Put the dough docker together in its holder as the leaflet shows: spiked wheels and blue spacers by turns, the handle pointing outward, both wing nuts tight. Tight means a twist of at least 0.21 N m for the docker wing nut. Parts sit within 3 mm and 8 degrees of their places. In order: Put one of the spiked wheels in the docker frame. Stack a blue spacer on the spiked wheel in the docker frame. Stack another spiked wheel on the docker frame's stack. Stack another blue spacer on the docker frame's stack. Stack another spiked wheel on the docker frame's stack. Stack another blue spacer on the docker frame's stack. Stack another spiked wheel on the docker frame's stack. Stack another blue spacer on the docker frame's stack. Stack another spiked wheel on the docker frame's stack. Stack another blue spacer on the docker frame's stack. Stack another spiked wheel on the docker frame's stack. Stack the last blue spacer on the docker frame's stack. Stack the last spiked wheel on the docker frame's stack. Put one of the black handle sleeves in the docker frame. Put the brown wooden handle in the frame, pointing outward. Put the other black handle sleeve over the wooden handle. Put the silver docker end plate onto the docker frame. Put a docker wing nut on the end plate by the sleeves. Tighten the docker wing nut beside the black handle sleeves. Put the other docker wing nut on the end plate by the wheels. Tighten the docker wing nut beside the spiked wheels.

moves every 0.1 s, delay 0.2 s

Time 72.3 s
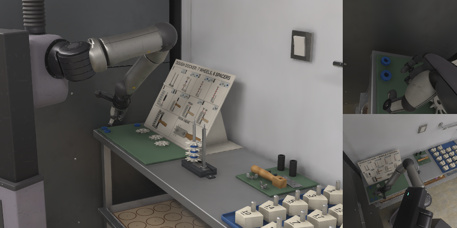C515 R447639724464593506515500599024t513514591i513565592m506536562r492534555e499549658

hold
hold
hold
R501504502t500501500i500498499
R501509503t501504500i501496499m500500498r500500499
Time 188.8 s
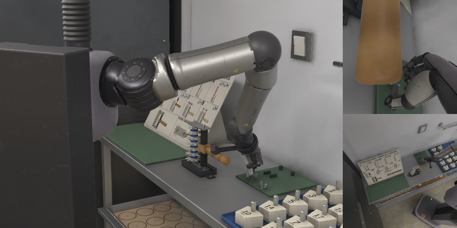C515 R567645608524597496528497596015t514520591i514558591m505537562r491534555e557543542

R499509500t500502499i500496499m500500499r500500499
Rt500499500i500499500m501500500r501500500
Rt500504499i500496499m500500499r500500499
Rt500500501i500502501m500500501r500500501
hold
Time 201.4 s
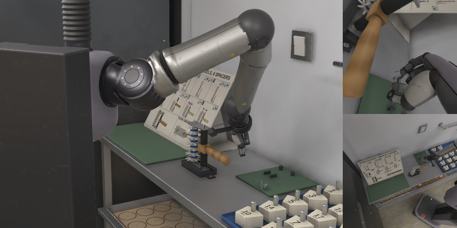C515 R557627613524597504496497600004t515527590i515549592m506536557r491535550e551528540

R447466528499452499500t500504499i501497498
R451482526500458500500i501496498e498499522
R461493521500467501500m500501499r500500499
R475498513500480501500
hold
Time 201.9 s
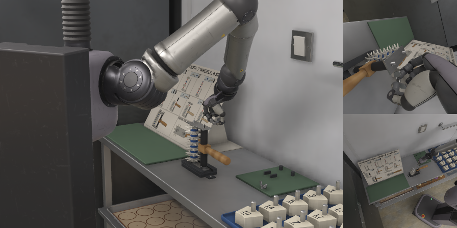C515 R538609624518597517436498577003t515527590i515549592m506536557r491535550e543517545

Rt499502499i500497499
Rm500500501r500500501
hold
Rt500503499
hold
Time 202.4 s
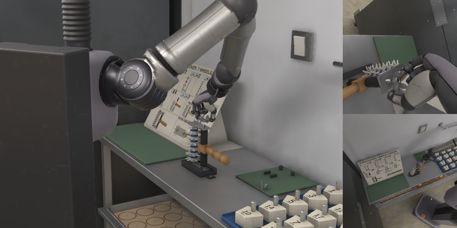C515 R532609627514597520424498565004t514527591i515549592m505537556r491535549e543518549

hold
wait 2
R498501500501499502500
R498504499501499503500
R499507499
R499508499
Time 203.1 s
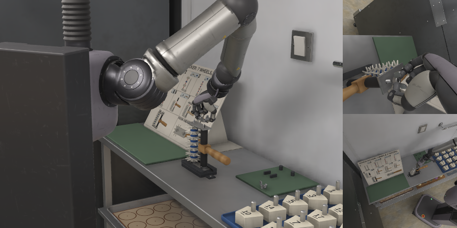C515 R531609627513597520424496565004t514527591i515549592m505537557r491535550e544518549

R499506500
R498504500
hold
R499500500
hold
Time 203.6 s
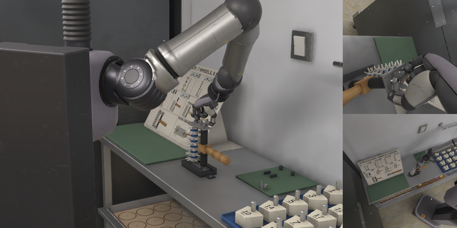C515 R531611627511597521424495564004t514527591i515549592m505537557r491535550e546521548

hold
R499500500t500501499i500499499
R499501500t500501500i500499500
Rt500498500i500501500
R499500500499500500500t500497500i500503500
R499499500495501498500t500497500
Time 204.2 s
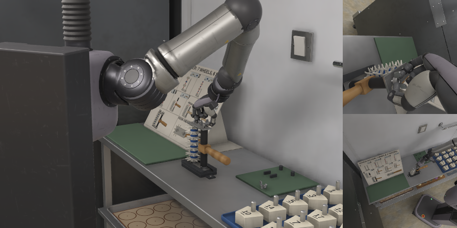C515 R531612627511597521424495564005t514526591i515550592m505537557r491535550e546522548

R499498499489503498500
R499496500484515505500t500501500i499502500m500499503r500499502
R499494500482530512500m500499504r500499504
R500495501488549513500t501501500i500501500m500500504
R500497500494564509500m500500503r500500503
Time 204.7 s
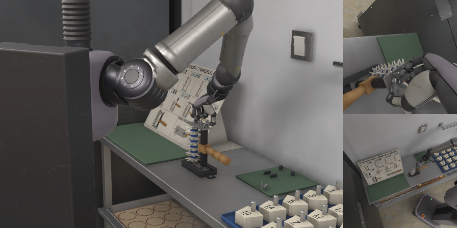C515 R531611626510599508429502571008t514524591i515553592m505537558r491534551e542517553

R500498499498573504500
R500499497500576501500e464476514
R500499497500577500500e456478525
R500500497500577499500
R500500497499577499500e435486545
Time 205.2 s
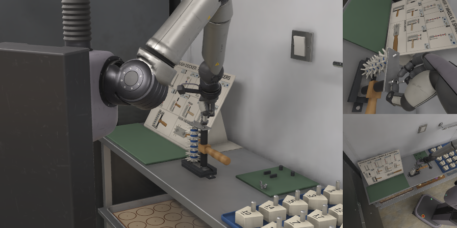C515 R531610626499600497514504599008t515525591i515554592m505536562r491534555e531508558

R499500499500576499500
R498500499500576499500t501501499
R497500498500576500500t501502499
R496501498500577501500
R496501498499578501500
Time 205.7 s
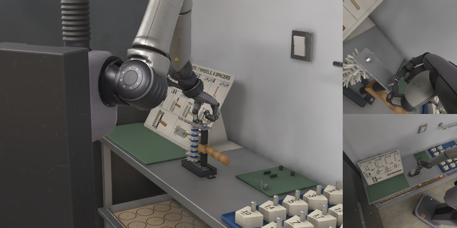C515 R532610625497600500594503533009t514524591i515554592m505536562r491534555e508503574

R495501499499578501500i499500499
R495500500499578501500
R496500501500577501500e526530520
R497500501500572501500t501502500e543532509
R499498500500533501500e537519498
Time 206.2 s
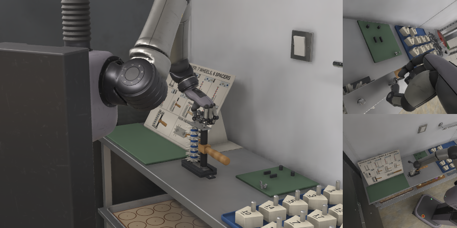C515 R531610625498600503572503430008t514525590i515554591m506536562r491534555e508512586

R500494499500485500500
R500491499500446500500
R499489499500428500500t500499500
R500489499500423500500t500499500
R501491500500422500500e503473463
